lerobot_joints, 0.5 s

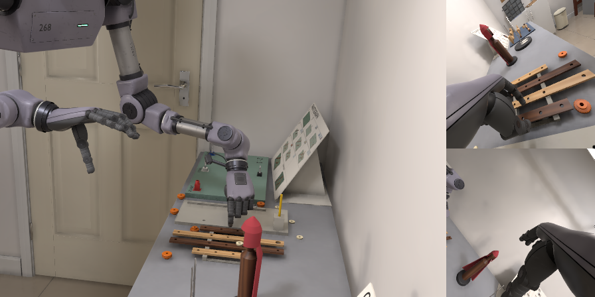R joints -35 30 140 -161 20 168, 351 -149 346, 70 8 -71, 60 48 64, 96, tips 15 -12 123, 26 105 124, 5 106 125, -16 106 122, -40 102 103. L joints 4 9 84 41 -68 -62, 451 246 55, 0 0 -100, -59 81 0, 17, tips 15 -24 124, 22 -69 125, 5 -44 74, -11 -40 66, -27 -38 59. Torso joints 579. Base. Camera 1010 -917 690, -44 84 -31, 88 48 6
{"right_j1.pos": -35.4, "right_j2.pos": 29.8, "right_j3.pos": 140.4, "right_j4.pos": -161.3, "right_j5.pos": 20.4, "right_j6.pos": 168.3, "right_grip.pos": 100, "right_thumb_x.pos": 15.0, "right_thumb_y.pos": -12.1, "right_thumb_z.pos": 123.1, "right_index_x.pos": 25.9, "right_index_y.pos": 105.5, "right_index_z.pos": 124.4, "right_middle_x.pos": 5.0, "right_middle_y.pos": 106.4, "right_middle_z.pos": 125.3, "right_ring_x.pos": -16.1, "right_ring_y.pos": 106.2, "right_ring_z.pos": 121.7, "right_little_x.pos": -39.7, "right_little_y.pos": 102.0, "right_little_z.pos": 103.2, "left_j1.pos": 4.3, "left_j2.pos": 8.9, "left_j3.pos": 83.6, "left_j4.pos": 40.8, "left_j5.pos": -67.9, "left_j6.pos": -61.6, "left_grip.pos": 18, "left_thumb_x.pos": 14.9, "left_thumb_y.pos": -23.9, "left_thumb_z.pos": 124.0, "left_index_x.pos": 22.4, "left_index_y.pos": -68.6, "left_index_z.pos": 125.4, "left_middle_x.pos": 5.0, "left_middle_y.pos": -43.8, "left_middle_z.pos": 73.8, "left_ring_x.pos": -11.3, "left_ring_y.pos": -40.2, "left_ring_z.pos": 66.2, "left_little_x.pos": -27.1, "left_little_y.pos": -37.8, "left_little_z.pos": 59.3, "t1.pos": 578.7, "forward.pos": 0.0, "left.pos": 0.0, "turn_left.pos": 0.0}

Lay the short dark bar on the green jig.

{"right_j1.pos": -35.4, "right_j2.pos": 29.7, "right_j3.pos": 140.4, "right_j4.pos": -161.2, "right_j5.pos": 20.4, "right_j6.pos": 168.2, "right_grip.pos": 100, "right_thumb_x.pos": 15.0, "right_thumb_y.pos": -12.0, "right_thumb_z.pos": 123.1, "right_index_x.pos": 25.9, "right_index_y.pos": 105.4, "right_index_z.pos": 124.4, "right_middle_x.pos": 5.0, "right_middle_y.pos": 106.3, "right_middle_z.pos": 125.3, "right_ring_x.pos": -16.1, "right_ring_y.pos": 106.2, "right_ring_z.pos": 121.8, "right_little_x.pos": -39.7, "right_little_y.pos": 102.0, "right_little_z.pos": 103.2, "left_j1.pos": 5.8, "left_j2.pos": 8.4, "left_j3.pos": 76.3, "left_j4.pos": 42.0, "left_j5.pos": -63.6, "left_j6.pos": -65.9, "left_grip.pos": 18, "left_thumb_x.pos": 14.9, "left_thumb_y.pos": -24.0, "left_thumb_z.pos": 124.0, "left_index_x.pos": 22.5, "left_index_y.pos": -68.5, "left_index_z.pos": 125.4, "left_middle_x.pos": 5.0, "left_middle_y.pos": -43.9, "left_middle_z.pos": 73.7, "left_ring_x.pos": -11.3, "left_ring_y.pos": -40.2, "left_ring_z.pos": 66.3, "left_little_x.pos": -27.3, "left_little_y.pos": -37.5, "left_little_z.pos": 59.1, "t1.pos": 578.7, "forward.pos": -0.1, "left.pos": 0.2, "turn_left.pos": 0.0}
